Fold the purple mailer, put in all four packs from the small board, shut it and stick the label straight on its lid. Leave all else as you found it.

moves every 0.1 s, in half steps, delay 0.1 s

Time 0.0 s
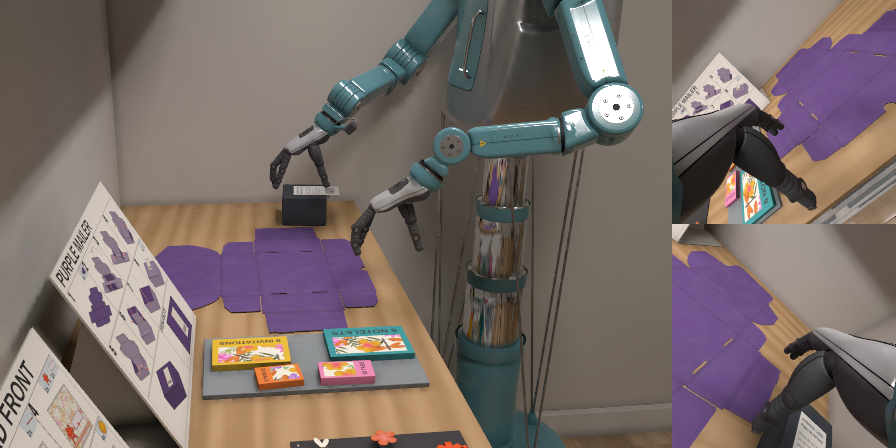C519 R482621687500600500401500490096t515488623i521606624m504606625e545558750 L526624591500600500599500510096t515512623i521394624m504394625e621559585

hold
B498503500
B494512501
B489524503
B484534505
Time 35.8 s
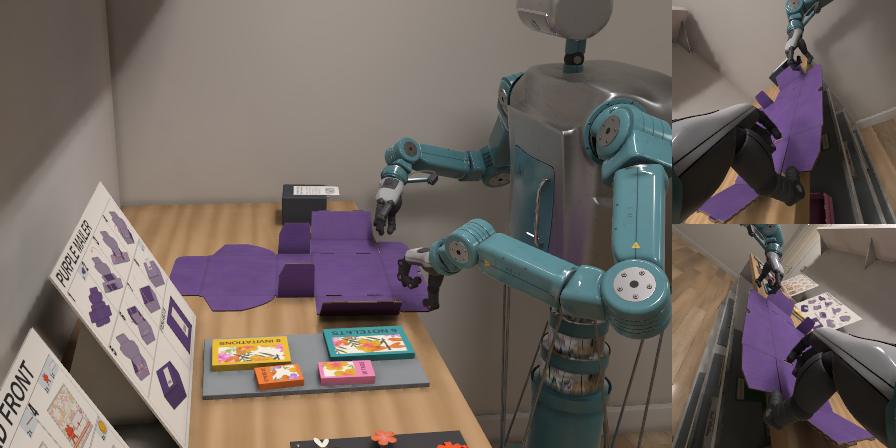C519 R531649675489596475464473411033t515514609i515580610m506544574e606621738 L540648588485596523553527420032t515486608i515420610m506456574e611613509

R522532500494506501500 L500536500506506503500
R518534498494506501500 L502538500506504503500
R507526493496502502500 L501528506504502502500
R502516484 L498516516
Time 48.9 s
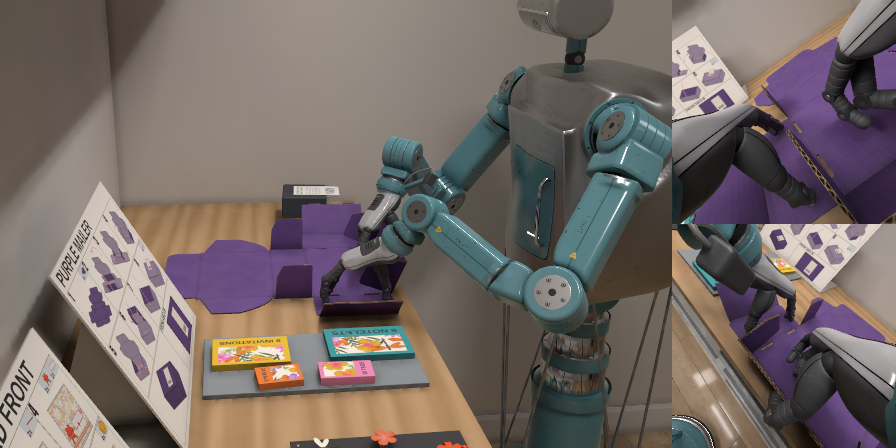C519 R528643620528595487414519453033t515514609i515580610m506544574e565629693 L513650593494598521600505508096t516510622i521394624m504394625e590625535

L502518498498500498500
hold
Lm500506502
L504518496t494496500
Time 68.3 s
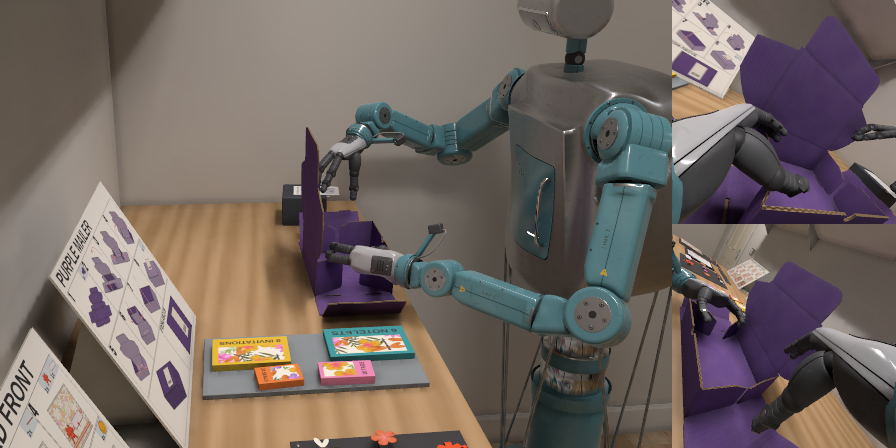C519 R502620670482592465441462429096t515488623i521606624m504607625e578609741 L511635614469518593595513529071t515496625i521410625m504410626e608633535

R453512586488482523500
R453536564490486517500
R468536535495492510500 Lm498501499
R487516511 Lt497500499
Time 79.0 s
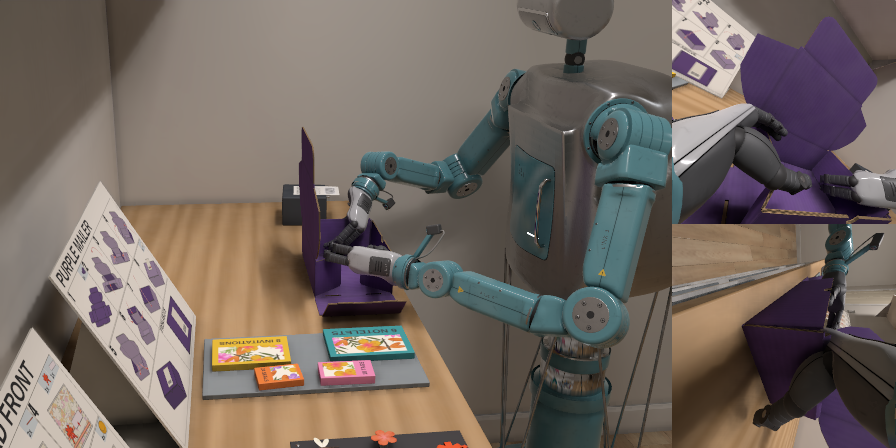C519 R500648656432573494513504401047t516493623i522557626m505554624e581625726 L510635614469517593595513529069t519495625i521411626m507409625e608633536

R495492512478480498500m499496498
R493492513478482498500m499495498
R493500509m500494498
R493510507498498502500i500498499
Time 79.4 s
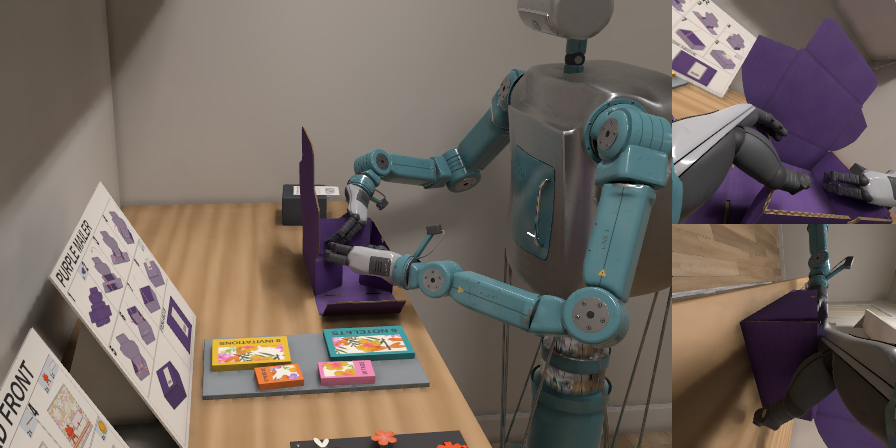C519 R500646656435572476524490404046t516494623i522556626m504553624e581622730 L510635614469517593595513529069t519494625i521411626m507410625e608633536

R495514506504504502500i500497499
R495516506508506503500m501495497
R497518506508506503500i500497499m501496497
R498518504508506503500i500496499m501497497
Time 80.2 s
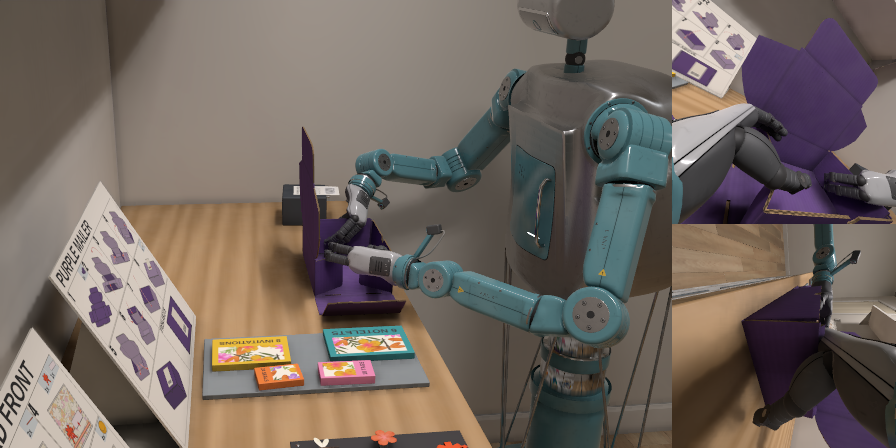C519 R500647656433573483520495402043t517494623i522553625m505551622e581623729 L510635614469517593595513529068t519494625i521411626m507410625e608633536

R495526510m500501502
R495530510502500504500
R495532512502500504500m499499500
R495534512
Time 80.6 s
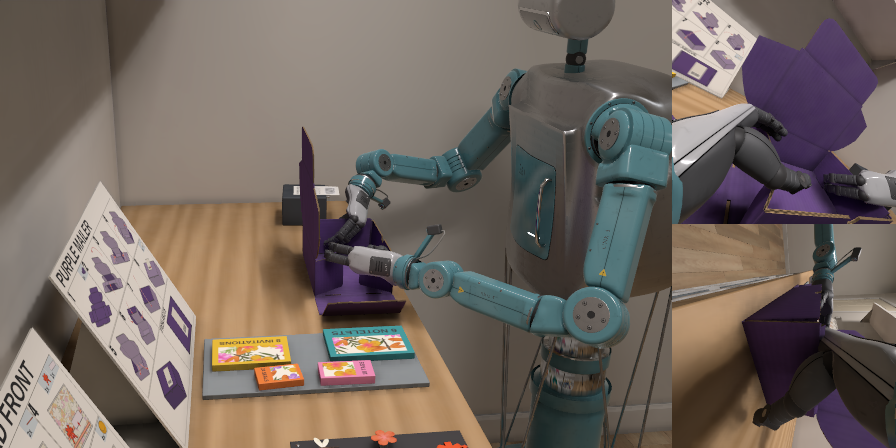C519 R500647657434573485518496402044t517494623i522552625m505553624e581623729 L511635614469517593595513529068t519494625i521411626m507410625e608633536

R495534510
hold
hold
hold
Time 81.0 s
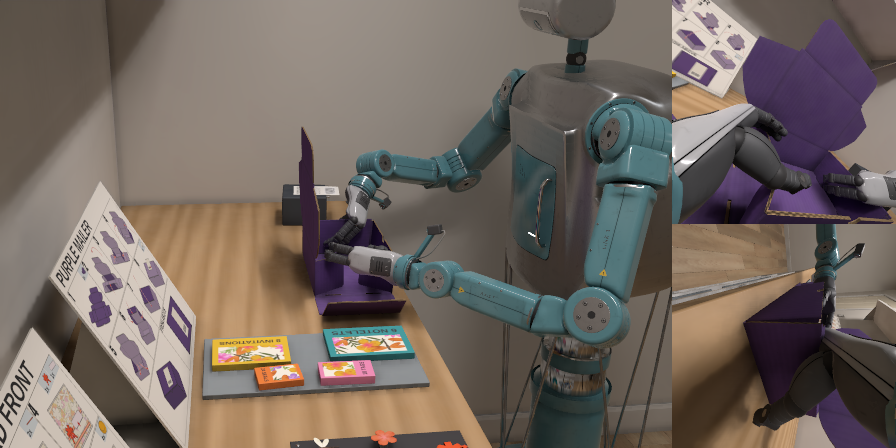C519 R500648657434574486517497401043t517494623i522552625m504552624e580623729 L511635614469517594595513529068t519494625i521411626m507410625e608633536

Rm500500499
hold
hold
hold
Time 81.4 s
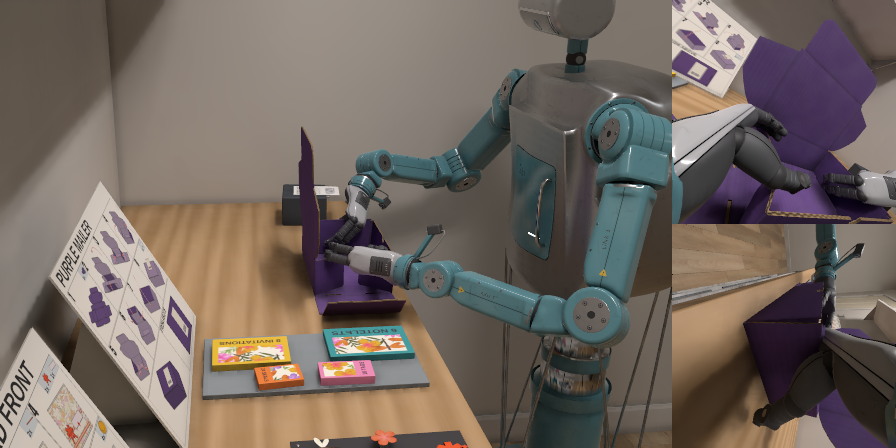C519 R500648657435574486517497402043t517494623i522552625m504552623e580623729 L511635614469517594595513529068t519494625i521411626m507410625e608633536

hold
R500518500507504509500
R500506496511510509500
R498498496499500508500m500499501
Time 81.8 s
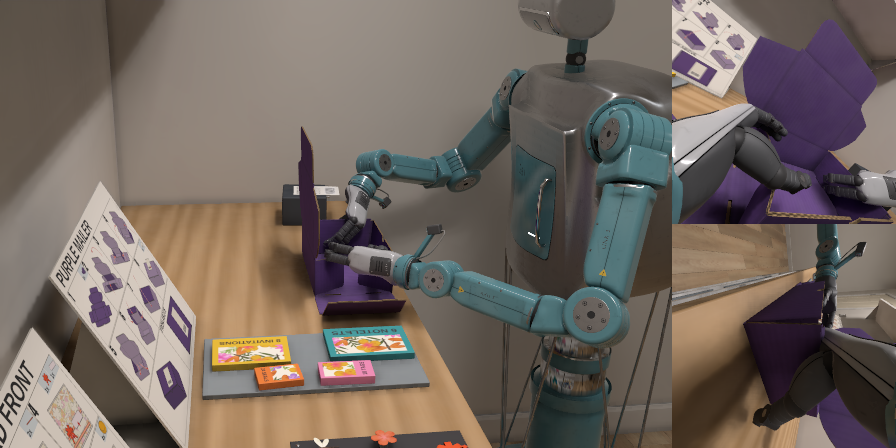C519 R500648658434575490515500401044t517494623i522552625m504553623e580623729 L511635614469517594595513529068t519494625i521411626m507410625e608633536

R498494502483486504500
R497492508478480502500
R495492512478480500500
R495494510486486501500
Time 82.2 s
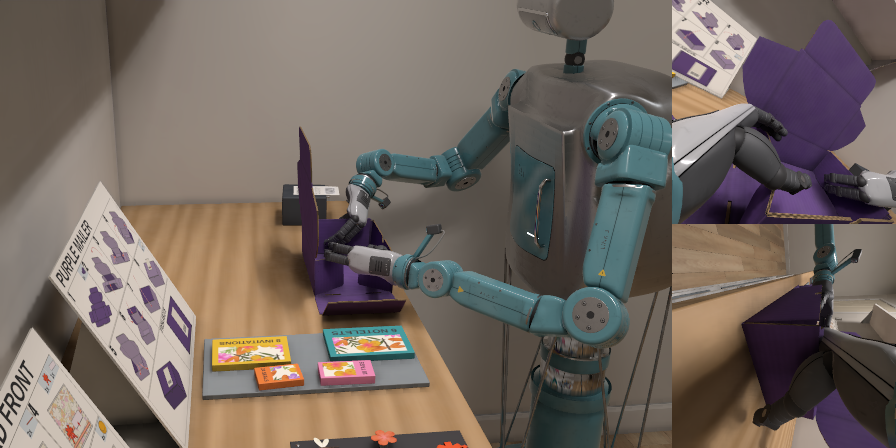C519 R500647657434573481521494402043t517494623i522552625m504552624e581622731 L510635614469517593595513529069t519494625i521411626m507410625e608633536

Rm500500499
R496502504
Rm500501498
Rm500500499
R496508504500500500500
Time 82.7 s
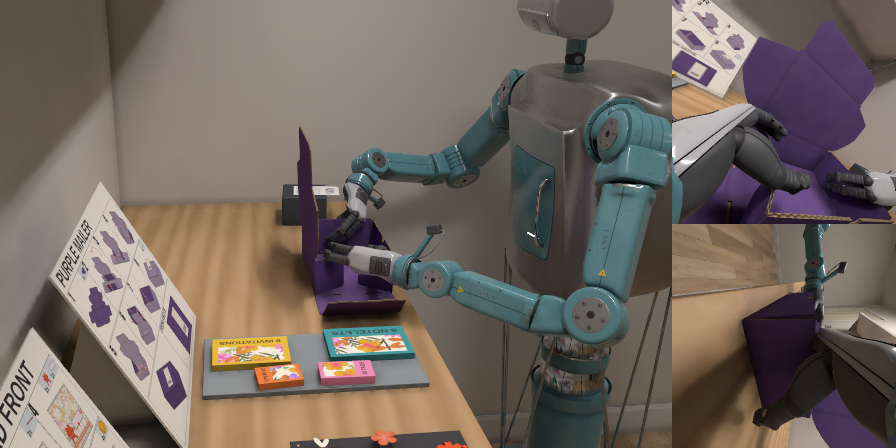C519 R500646657435571474526488404043t517494623i522552625m504553623e580621732 L510635614469517593595513529069t519494625i521411626m507410625e608633536

R496514504502502500500m500500501
R498516504504504500500
R498518504508506503500
R498518504508508503500
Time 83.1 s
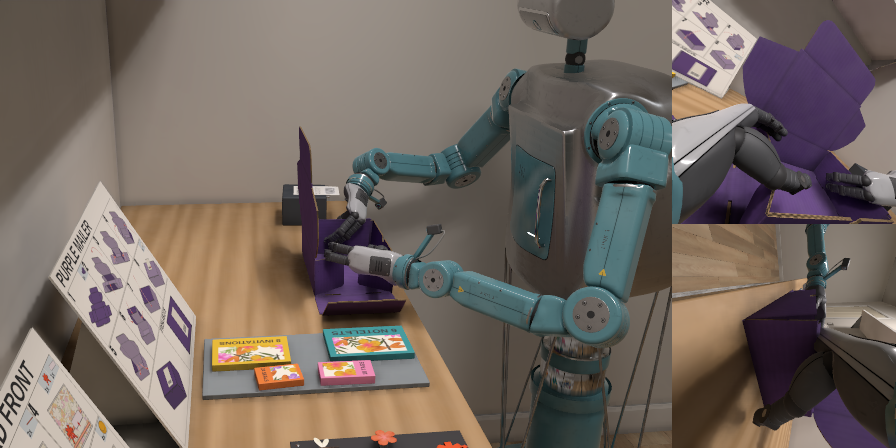C519 R500646658434572477523491403043t517494623i522552625m504553624e581621731 L511635614469517593595513529069t519494625i521411626m507410625e608633536

R498518502508508503500
R498518502i500498499
R498518504m500499500
R495520506m500498500
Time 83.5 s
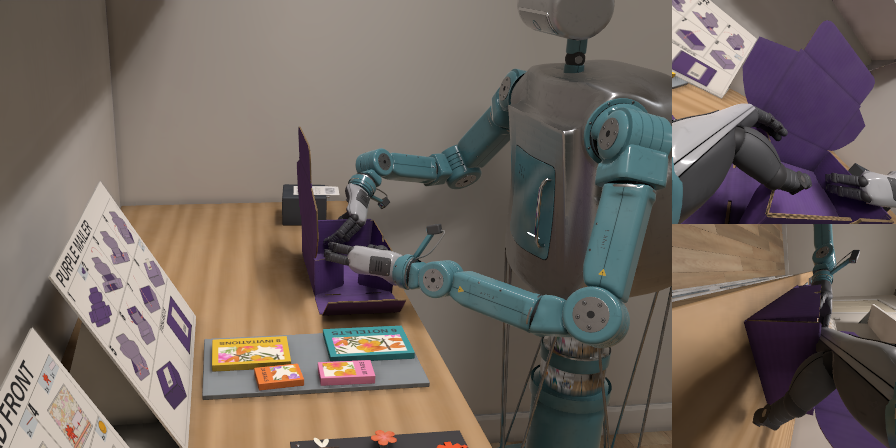C519 R500647658433573483519495402043t517494623i522552625m504553624e581621731 L511635614469517593595513529069t519494625i521411626m507410625e608633536

R495522506
R497526506m500497499
R495530508504502504500
R495532510m500497498
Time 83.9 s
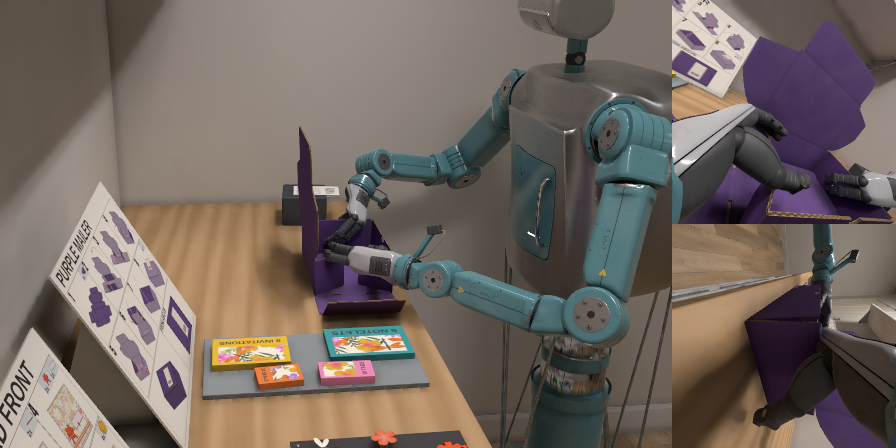C519 R500647658434573483519494402043t517494623i522552625m504552624e581621731 L511635614469517593595513529068t519494625i521411626m507410625e608633536

R495536510
R495534510502500504500m500497497
hold
hold
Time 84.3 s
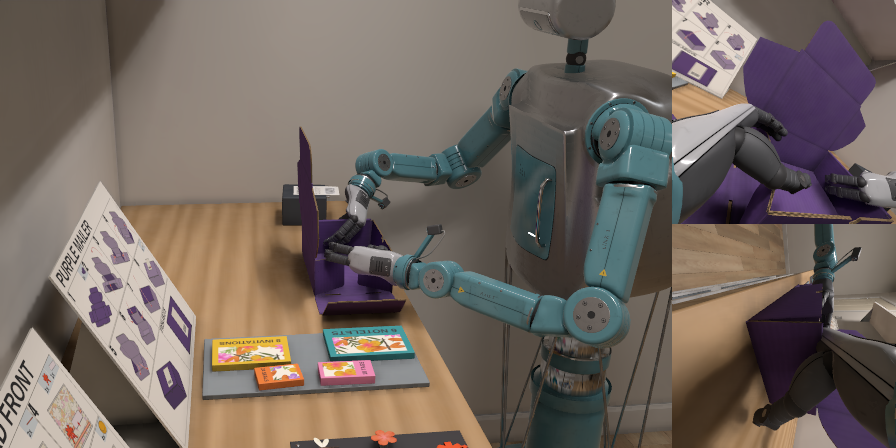C519 R500648658434574484518495402044t517494623i522552625m504553623e581621731 L511635614469517594595513529068t519494625i521411626m507410625e608633536

R498500498502500500500i500498499m500499500
R501472490505500492500i500499500m500499500
R499452490504500484500t500499500i500501500m500501500
R502450498506502477500t500498500
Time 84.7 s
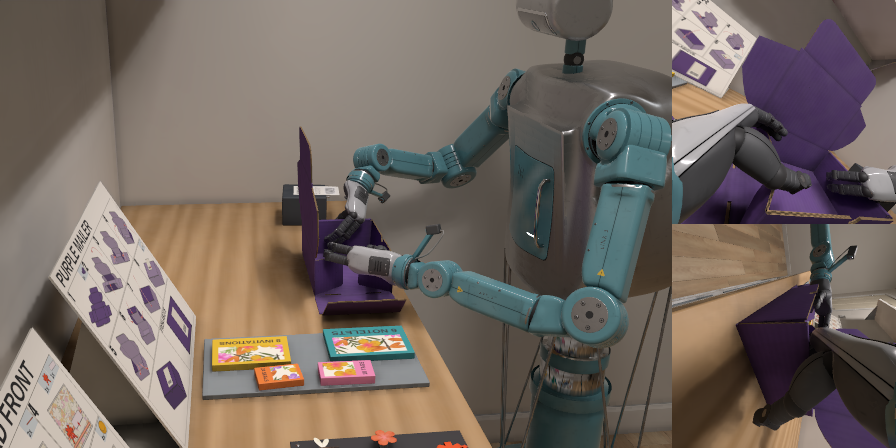C519 R500644658439578486518497402043t517494623i522552625m504552623e578620731 L510635614469517594595513529068t519494625i521411626m507410625e607633536

R504456504507502471500t499501500i500509500m500510501
R504458504507502467500t499505501i499515501m500515502
R506458503507500467500t499507502i499519501m500520502
R506458501505500466500t499507501i499518500m500516501
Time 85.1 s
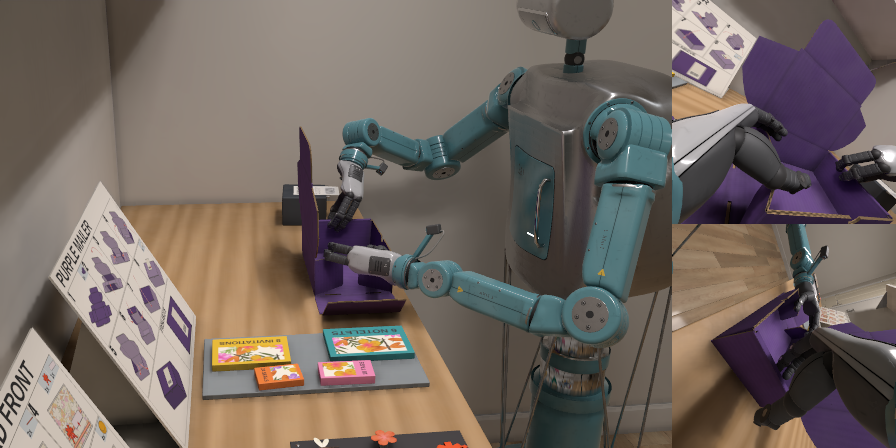C519 R502635658458590492516498401052t516495623i522563625m504564624e568615729 L510635614469517593595513529068t519494625i521411626m507410625e608633536

R506458499506502464500t500507501m500510501
R507464491505504466500t500506500i500506500m500505500
R505482468505510468500t500505500
R505500448505518470500t500505500
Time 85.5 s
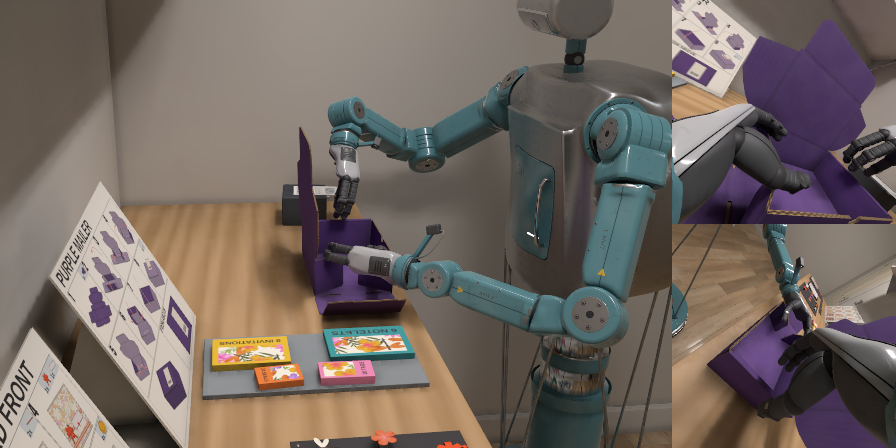C519 R505627657481598496513498401059t515503625i521577625m504577625e558609725 L510635614469517593595513529068t519494625i521411626m507410625e608633536

R504506440507522475500t500505500
R502508442506522477500t500505500
R502506462t500505500
R499504486500504496500t500505500
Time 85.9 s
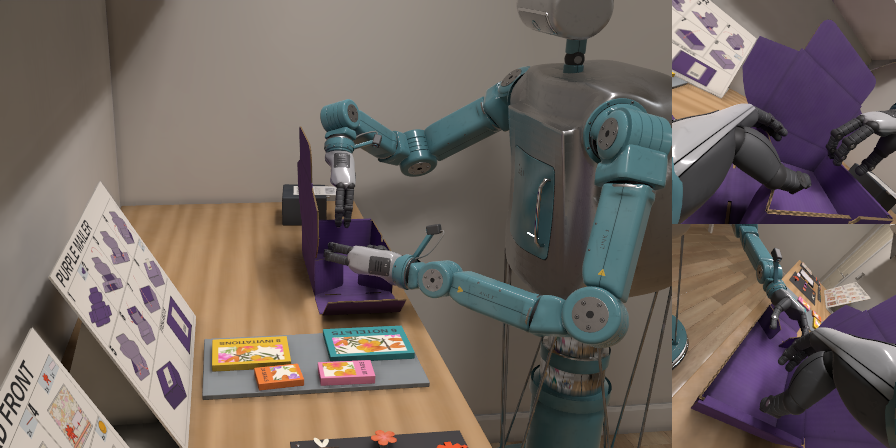C519 R506628645500600502498502400053t516509625i521577626m504577625e551609714 L510635614469517593595513529068t519494625i521411626m507410625e608633536

Rt500505500
Rt500505500
hold
hold
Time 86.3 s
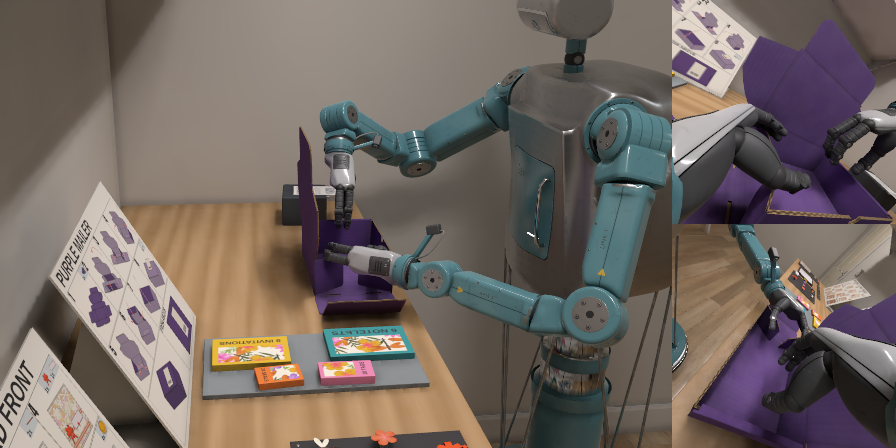C519 R506628645500600502498502400048t516514625i521577626m504577625e550609713 L510635614469517594595513529068t519494625i521411626m507410625e608633536

hold
R500502500
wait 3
R499530490 L501492488t497503500i500498500m498498500
R498558482500500498500 L502470476498500496500t497510500i500492500m498492500
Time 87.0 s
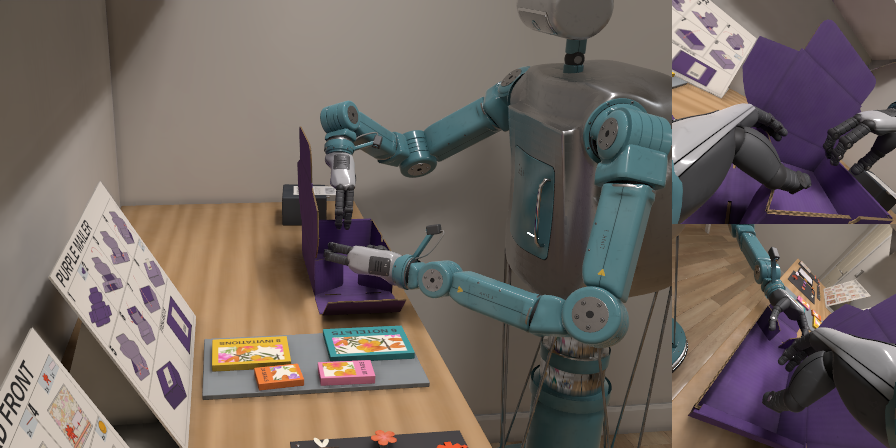C519 R506629645500600502498502400047t516515625i521577626m504577625e550609713 L510635614469517593595513529068t518494625i521411626m507410625e607633536

R499566486 L505460466489502493500t498516499i500486499m498486500
R500562496 L510462463475502487500t499515498i500486499m499485500
R500560500 L514468461467504485500
R500556500 L514472461465506486500
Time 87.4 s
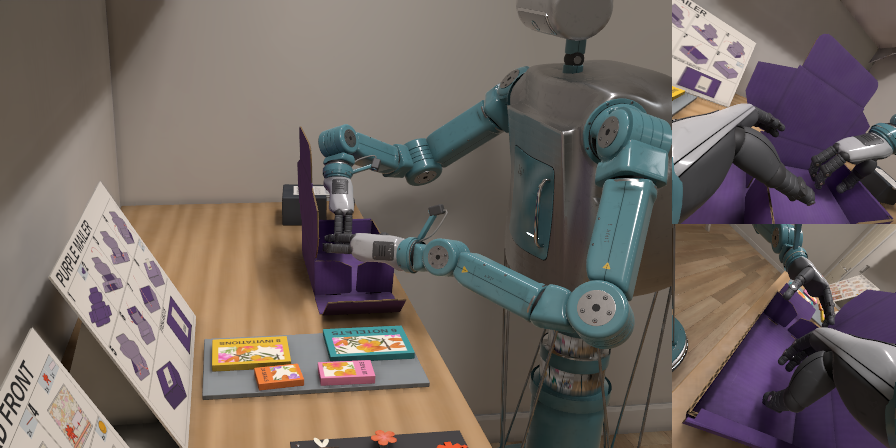C519 R506643642501600502498502400047t516515625i521577626m504577625e553614711 L512628606471531591596509527096t515510624i521396625m504396626e606627526

R500536500 L508480465467510493500i500499500e464426436
R500516500 L503488470466514497500
R500508500 L499490472466516499500
R500506500 L499490474466518499500
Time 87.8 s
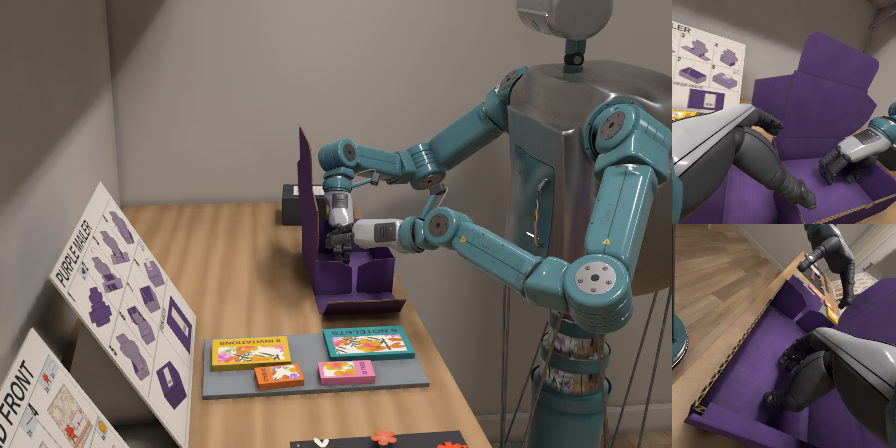C519 R506649642501600502498502400047t516515625i521577626m504577625e555616711 L514625599480555581598510517096t515512623i521394624m504393626e599613513

R500506500 L501490474466518499500
R500506500 L501490474466516501500
R502508500 L501490474466516501500
R502510500 L500490476466518499500
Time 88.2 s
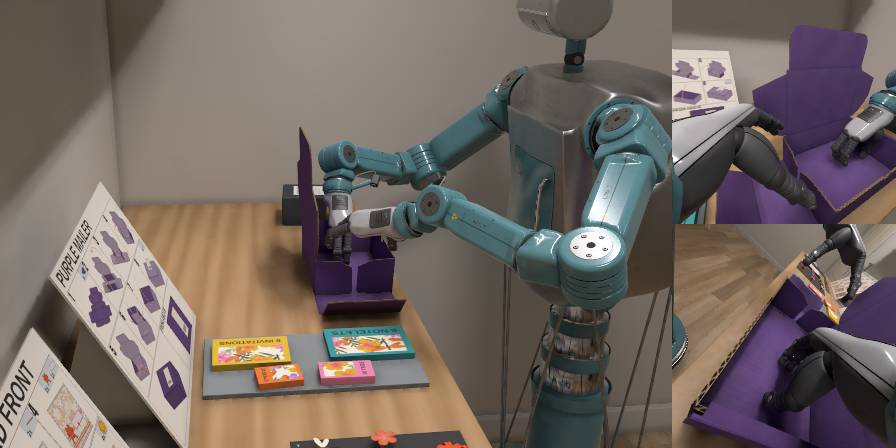C519 R506650642500600501498501400046t516515625i521577625m504577625e556616711 L515623593489574567599513502096t515512623i521394624m504393626e593600507

R500512500 L498490476468518499500
R500514502 L498492476468518501500
R502514502t499501500m501501501 L498496476473520507500
R502516502 L496498478478522514500
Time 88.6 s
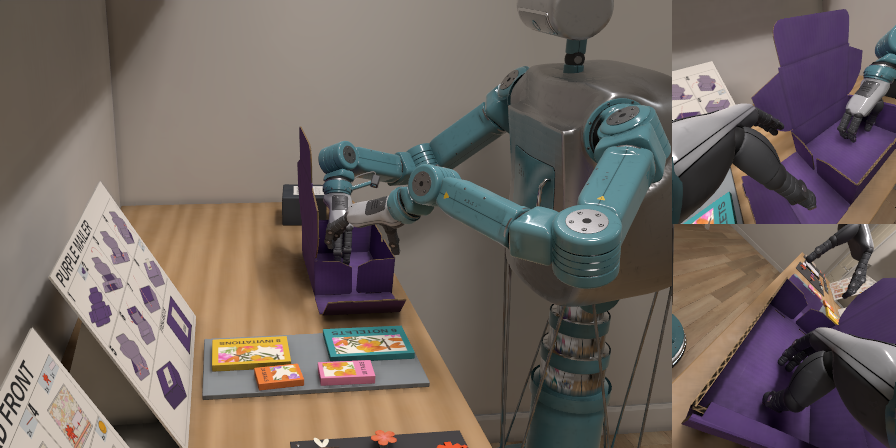C519 R506650642500600500498501400046t516515625i521576625m504577625e556617711 L515622587497588548598512486096t515512623i521394624m504393626e589591505

Ri499502501 L494502479486526519500
L494502481494526523500
Ri499503500 L494504483498526524500
Rt499502499m500502500 L496506483498528524500
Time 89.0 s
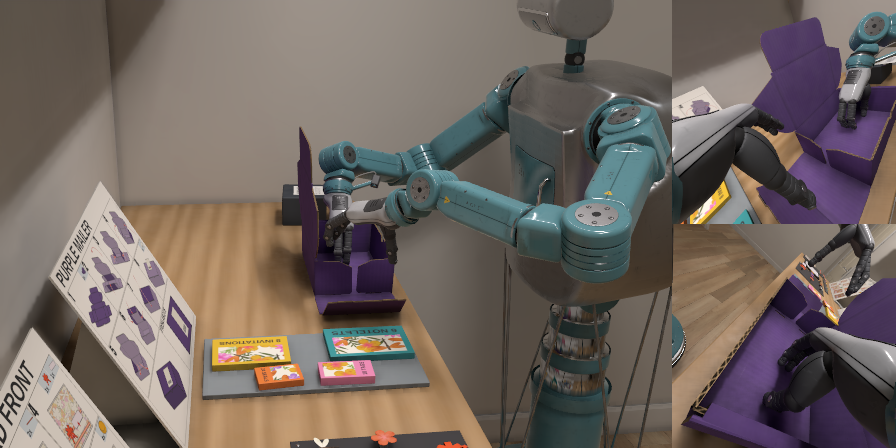C519 R506650642500600500498500400046t515515625i521576626m504577625e556617711 L514622582491591541591524466096t515512623i521394624m504393626e591588503

L493506485498528524500
L494506483495528526500
Ri500504501m500502501 L494506483495528526500
L494506481497528526500
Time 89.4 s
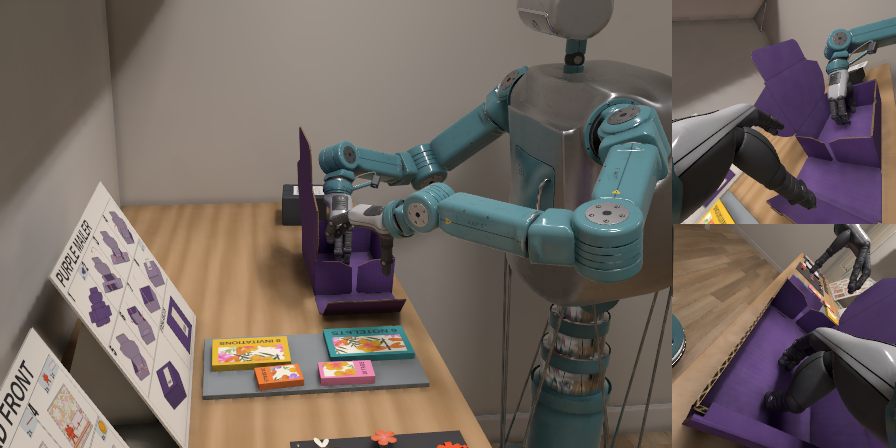C519 R506650642500600500498500400045t515516624i521576625m504577625e556617711 L513623579483589541576538448096t515512623i521394624m504393626e594587501

Rt500501501 L494506481497528526500
Rt500500501 L494506483495528526500
L493506485495528526500
Rt500499500 L493506485498526524500
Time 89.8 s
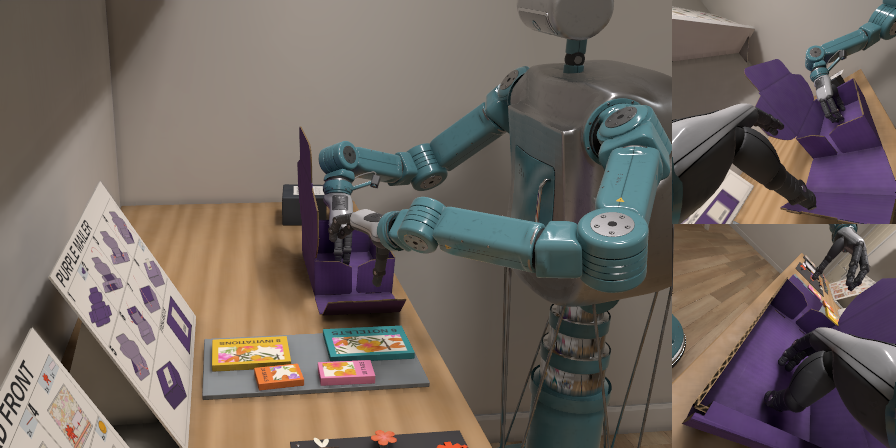C519 R506650642500600500498500400044t515517624i521577625m504577625e556617711 L512624575475587544555550433096t515512623i521394624m504393626e596591501

Ri500504501 L495504489499516514500
Rt501498500i500505501m499502501
hold
hold
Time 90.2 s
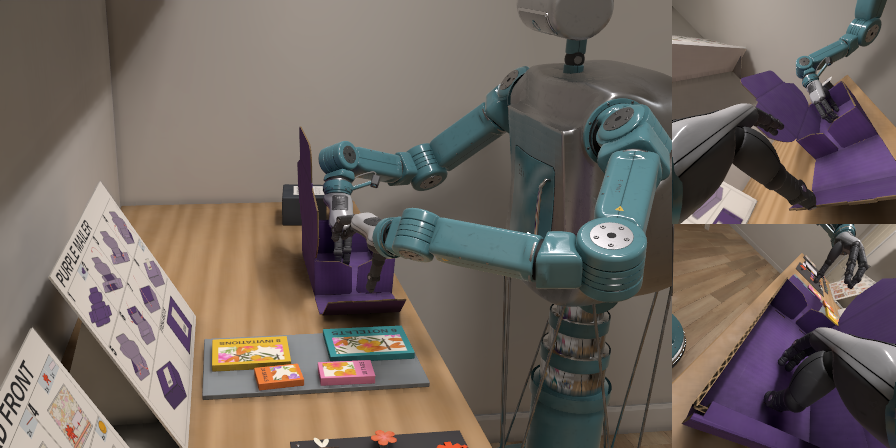C519 R506650642500600500498500400045t515517624i521576626m504577625e556617711 L511624573472585545544553428096t515512623i521394624m504393626e597595503

L498538500504500502500
Ri500506500 L497572506509500507500
Rt500499500 L495584528513500507500e505564535
L493572548513500509500e498562542
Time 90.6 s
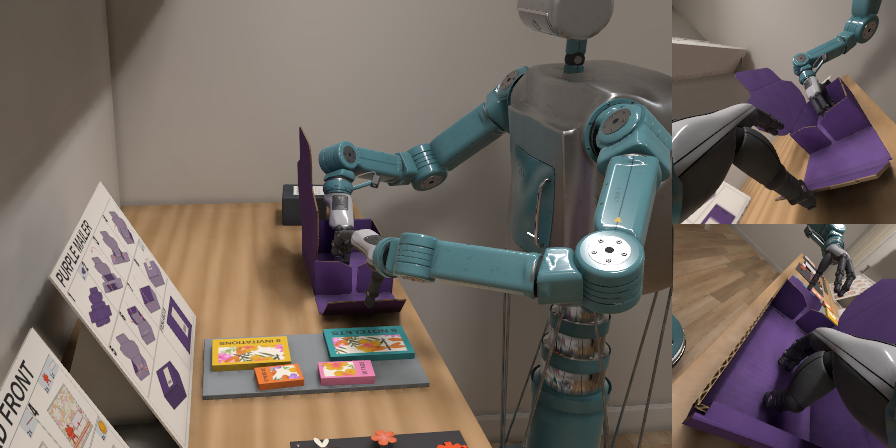C519 R506650642500600500498500400046t515516624i521576625m504577625e556617711 L511634575470582549542558430096t515512623i521394624m504393626e598600505

L494546556511500507500e494550538
L495522548510500505500e493534529
Rm500502501 L495506532508500505500t501500500
L496498518
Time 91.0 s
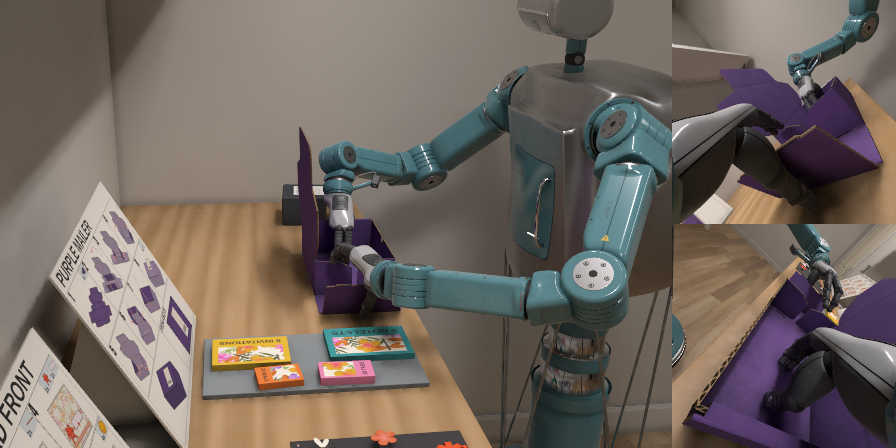C519 R506650642500600500498500400046t515516624i521577625m504577625e556617711 L510642585466576556539565435096t515512623i521394624m504393626e597611513

L497490510
L497480508
L497462512502500500500
L496450520t501497501
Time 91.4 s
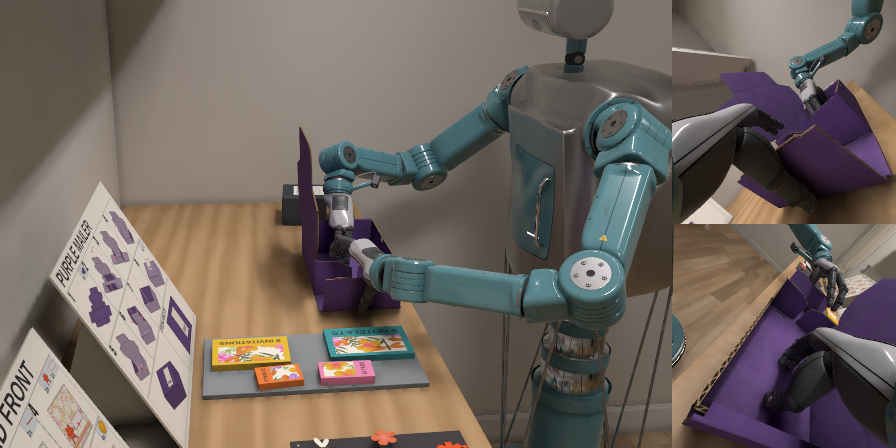C519 R506650642500600500498500400046t515516624i521577625m504577625e556617711 L509638587465575556538566436096t515515622i521394624m504393626e596611513

L495446530t502496501
Ri500505501 L494448538
L494460538t503494502
L495476528
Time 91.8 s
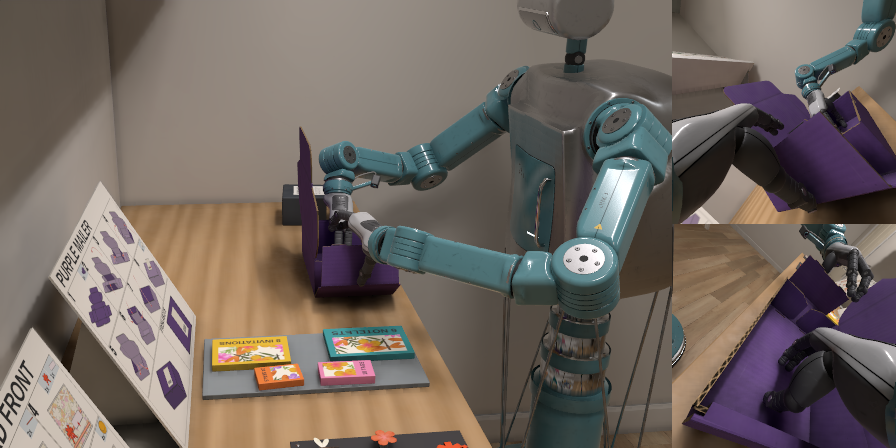C519 R506650642500600500498500400046t515516624i521577625m504577625e556617711 L508627594465575557538567436096t514513622i521394624m504393626e592606511

Rt499500500 L499510486t503495501e508502497
L505544446t503495501
Rm500502501 L508568443t502495501
L504574464504500502500t501498500
